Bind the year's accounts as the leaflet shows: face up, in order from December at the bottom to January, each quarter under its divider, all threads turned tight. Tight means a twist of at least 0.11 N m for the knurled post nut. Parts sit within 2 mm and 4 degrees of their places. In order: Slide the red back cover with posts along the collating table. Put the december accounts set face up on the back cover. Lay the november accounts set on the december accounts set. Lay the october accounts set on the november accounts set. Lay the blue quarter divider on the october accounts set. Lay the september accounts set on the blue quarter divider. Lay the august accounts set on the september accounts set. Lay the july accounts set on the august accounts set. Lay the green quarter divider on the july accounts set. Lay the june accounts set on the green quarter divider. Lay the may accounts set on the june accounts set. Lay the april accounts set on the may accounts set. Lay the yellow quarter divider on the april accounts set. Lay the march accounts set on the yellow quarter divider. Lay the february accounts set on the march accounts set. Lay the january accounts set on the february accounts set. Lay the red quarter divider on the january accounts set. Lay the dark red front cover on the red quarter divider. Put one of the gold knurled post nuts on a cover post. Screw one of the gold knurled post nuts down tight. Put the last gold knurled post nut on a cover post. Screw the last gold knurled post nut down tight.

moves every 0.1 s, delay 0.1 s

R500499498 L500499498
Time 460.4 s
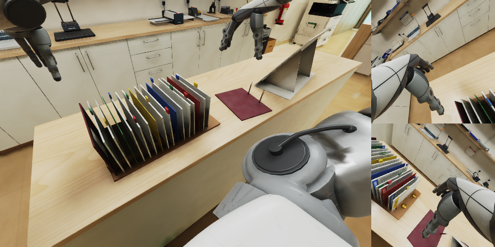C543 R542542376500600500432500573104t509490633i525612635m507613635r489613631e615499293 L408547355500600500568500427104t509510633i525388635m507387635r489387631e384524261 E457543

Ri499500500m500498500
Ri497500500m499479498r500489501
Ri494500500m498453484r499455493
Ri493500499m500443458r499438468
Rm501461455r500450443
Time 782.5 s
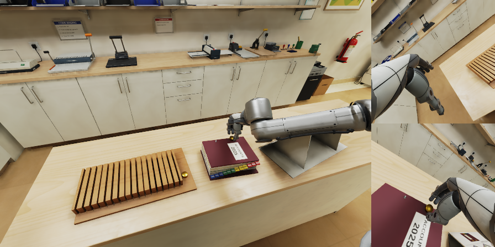C538 R555623385502600499475501597033t515527634i526575636m507575635r489544571e629540310 L358553295500600500521500402104t509510633i525388635m506387635r489387631e346561206 E488538

R502499500500459502500
R501499501500466502500e489475506
R502498501500471501500
R502498501500474500500
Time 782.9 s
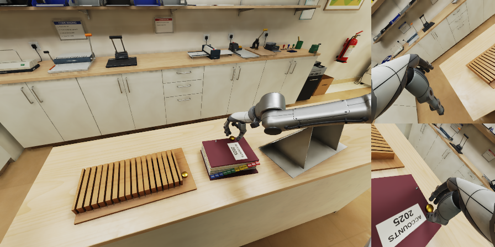C538 R556623385500600500427500569033t515526634i526575636m507575635r489544571e626531311 L358553295500600500521500402104t509510633i525388635m506387635r489387631e346561206 E488538

R501499500500473500500e493508511
R500499499499471500500
R500499498498467500500
R499498499499459500500
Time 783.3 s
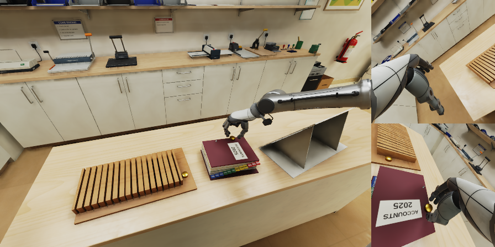C538 R556623385501600501404501529033t515526634i526575636m507575635r489544571e625536314 L358553295500600500521500402104t509510633i525388635m506387635r489387631e346561206 E488538

R499499499499451500500
R499499499498446500500
R499499499498443500500e459523537
R499499499498441500500
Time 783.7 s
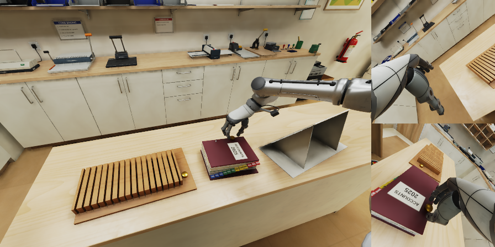C538 R556623385500600502410501456033t515526634i526575636m507575635r489544571e614546325 L358553295500600500521500402104t509510633i525388635m506387635r489387631e346561205 E488538

R498500499498440499500e448515534
R499504499499441498500e448509531
R499507499499445498500e453507525
R499508498499455498500e465508517
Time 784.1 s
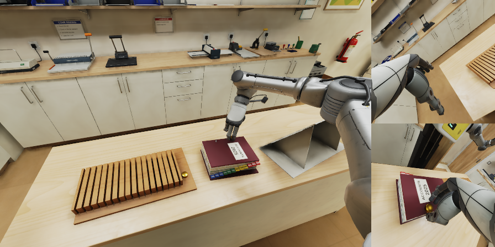C538 R556625386499600501463501407033t515526634i526575636m507575635r489544571e597550337 L358553294500600500521500402104t509510633i525388635m506387635r489387631e346561205 E488538

R500507498499469498500
R501503499499484499500
hold
hold
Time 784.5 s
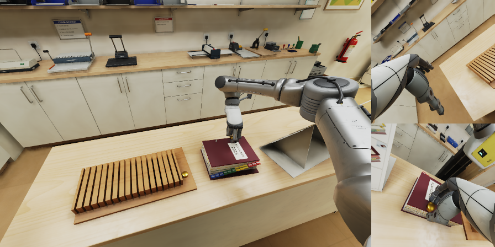C538 R556626385499600500500500400033t515526634i526575636m507575635r489544571e592551339 L358553294500600500522500402104t509510633i525388635m506387635r489387631e346560205 E488538

hold
Rt500503500i500496500m500497500
Rt501506500i500494500m500494500
Rt501506500i500494500
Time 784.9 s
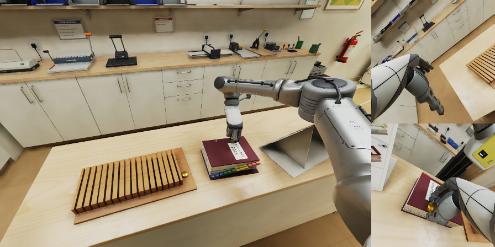C538 R556626385500600500500500400027t515529634i526572636m507572635r489544571e591551339 L358553294500600500521500402104t509510633i525388635m506387635r489387631e346561205 E488538

Ri500494500m500495500
Rt501503500i500495500m500495500
Rt500502499i499498499m500499499
Rt501510497i499495498m499496498r500500498
Rt502517495i498492497m499493497r500500497
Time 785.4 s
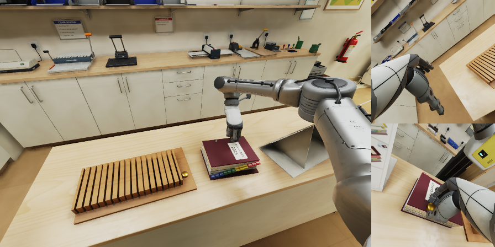C538 R556626385500600500500500400020t516532634i526568636m507569635r489544571e591551339 L358553294500600500521500402104t509510633i525388635m506387635r489387631e346561206 E488538

R501499499500504500500t502519494i499490497m499491497r500500497
R501499498501515500500t501518495r500500497
R501499498501528500500t501518494i498489496m500491496r500500497
R502499499500541500500t501518494i498490497r500500497e520497491 Le499498501
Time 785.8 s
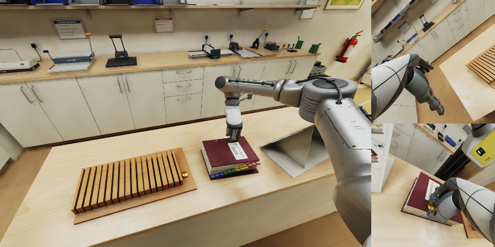C538 R556627385500600500486500401016t516534634i526567635m506567635r489544567e595551338 L358553294500600500521500402104t509510633i525388635m506387635r489387631e346561205 E488538

R502499499500549501500t501518494m500493497r500501497
R501498499500552501500t501518494r500501497
R501499498500553501500t501518494r500501497e539489475
R501499498501553501500t501518494r500501497
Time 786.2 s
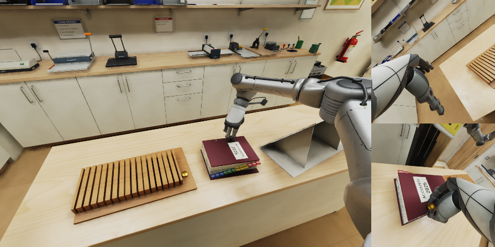C538 R556627385501600500420501440016t516534634i526567635m506566634r489545563e608548330 L358552294500600500521500402104t509510633i525388635m506387635r489387631e346560205 E488538

R501499498501551501500t501518494
R501499498501549501500t501518494r500501499e530482474
R500499499501547501500t501518494
R500499499501544501500t501518494
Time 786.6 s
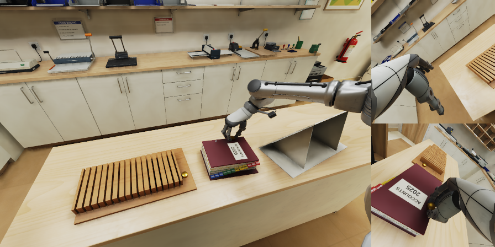C538 R556627386502600499400502498016t516534634i527567635m506566634r489546561e621541319 L358553294500600500521500402104t509510633i525388635m506387635r489387631e346561206 E488538

R500499499501539501500t501518494e509475485
R500499499501531501500t501518494
R501499500502526500500t500519494
R500499499501524500500t500518494
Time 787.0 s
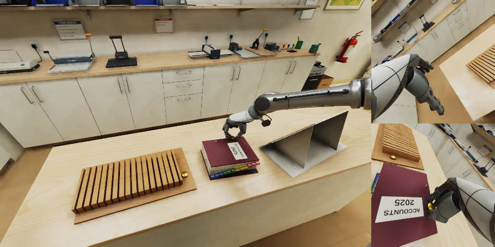C538 R556627386501600499412501548016t516534634i527567635m506566634r489546560e623531315 L358553295500600500522500402104t509510633i525388635m506387635r489387631e346560206 E488538

R499499498501523501500t500519494i497490497e508505493
R499499499501523501500t500519494m501494498
R500499499501526501500t500519494
R500499499501530500500t500519494
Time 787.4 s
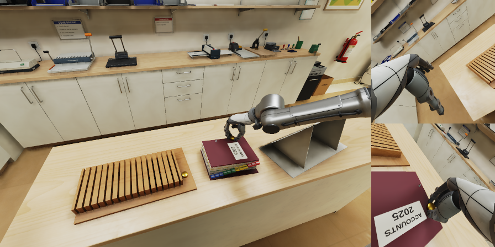C538 R555627385500600499437501578016t516534634i526566635m507566635r489546560e627535311 L358553295500600500521500402104t509510633i525388635m506387635r489387631e345561206 E488538

R500499499501534500500t500519494
R499499499501537500500t500519494
R499499500501540500500t500519494
R499499500500543500500t500519494e484511520
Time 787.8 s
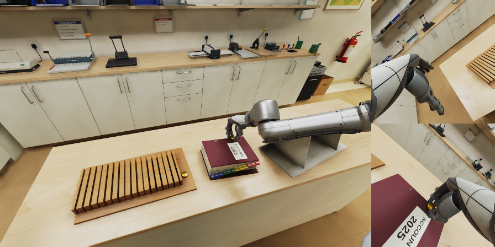C538 R556627385500600500484500599016t516534634i526566635m507566635r489546560e628543312 L358553295500600500521500402104t509510633i525388635m506387635r489387631e346561206 E488538

R500499500500546500500t500519494
R499499500500549499500t500519494m500494498
R499499500500551499500t500520494e467508532
R500498500500552499500t500520494
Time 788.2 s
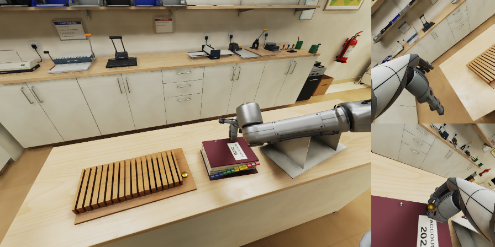C538 R556627386499600500550501587017t516533634i526566635m507566635r489546560e618547323 L358553295500600500521500402104t509510633i525388635m506387635r489387631e346561206 E488538

R500498500499553499500t500520494e457505532
R500499500499553499500t500520493e458503529
R500498500499547498500t500520493
R500498500499537498500t500520493
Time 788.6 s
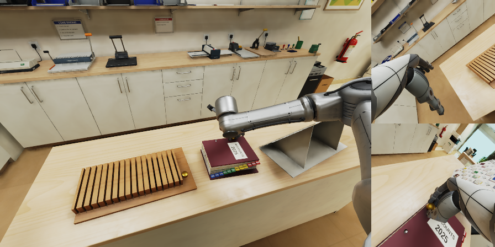C538 R556627385499600501592501538017t516533634i526566635m507566635r489546560e604549333 L358553295500600500522500402104t509510633i525388635m506387635r489387631e346561206 E488538

R501499499498524499500t500519493
Rt500519493
R502498499499503500500t500519493
Rt500519494
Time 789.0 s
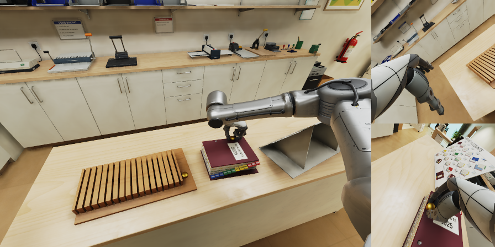C538 R556628385500600500599500511016t516534634i526566636m507566635r489546560e600550335 L358554294500600500521500402104t509510633i525388635m506387635r489387631e346561205 E488538

Rt500518494m500494497
Rt500509498i499495499m500497499
Rt500500499i500501500m500500501
R501495499499492500500t500499500m500501500
R501491499499481500500
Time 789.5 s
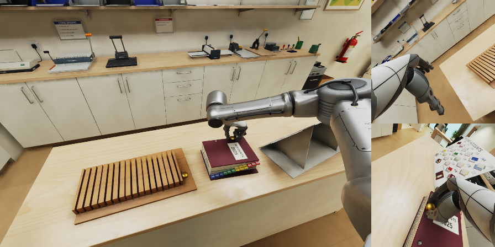C538 R556627385500600500599500514020t515532634i526568636m507568636r489546560e601550335 L358554294500600500521500402104t509510633i525388635m506387635r489387631e346561205 E488538

R501490499500465500500i500501500m500501499e520489488
R501492498500451500500t500499500m500501500e531488480
R502495497500444500500t499495500i500506500m500506500r500498505e538488473
R502498497500441501500t499494500i500507500m500507500r500499506e542491467
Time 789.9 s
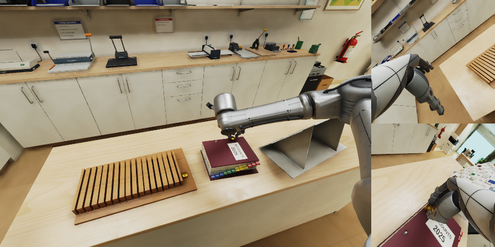C538 R556623386501600500572500570024t515530634i526570636m507570635r489545562e612545327 L358553294500600500521500402104t509510633i525388635m506387635r489387631e346561206 E488538

R502499498500441501500r500499506
R503500498500443501500r500499506
R503500498500446501500e528491469
R502500499500448501500
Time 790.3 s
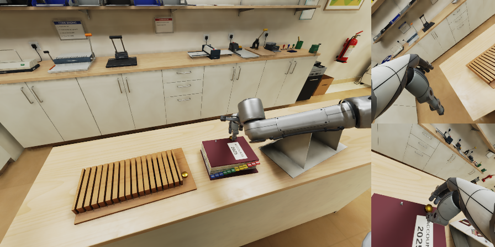C538 R555623385501600499489501599033t515526634i526576636m507575635r489544570e626541314 L358553295500600500521500402104t509510633i525388635m506387635r489387631e346561206 E488538

R502499499500451501500r500500501
R502499499499455502500
R502498500500461502500e494477501
R502498501500469502500
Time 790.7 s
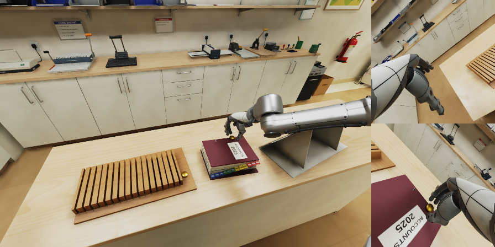C538 R556624385501600499438501578033t515526634i526576636m507575635r489544571e628534310 L358553295500600500521500402104t509510633i525388635m506387635r489387631e346561206 E488538

R502498501500474501500
R502499501500475500500
R501499501500473500500e495510509
R499499499499471500500e502529507
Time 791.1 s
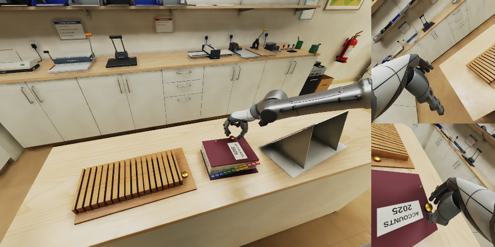C538 R556624386501600501410500545033t515526634i526576636m507575635r489544571e625530313 L358553295500600500521500402104t509510633i525388635m506387635r489387631e346561206 E488538

R501500498499467500500
R501499498499460500500
R499499499499452500500
R498499499498446500500e467525533
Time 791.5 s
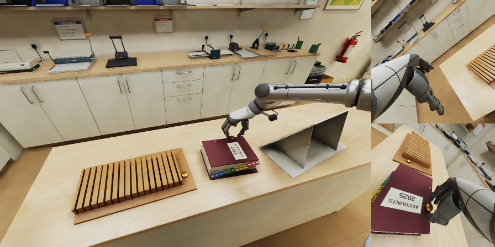C538 R556623386500600502400501495033t515526634i526576636m507575635r489544571e621542319 L358553295500600500521500402104t509510633i525388635m506387635r489387631e346561206 E488538

R499499499498443500500
R499498500498441499500e452520536
R500501499499441499500e450515533
R500504498499441498500e449509530
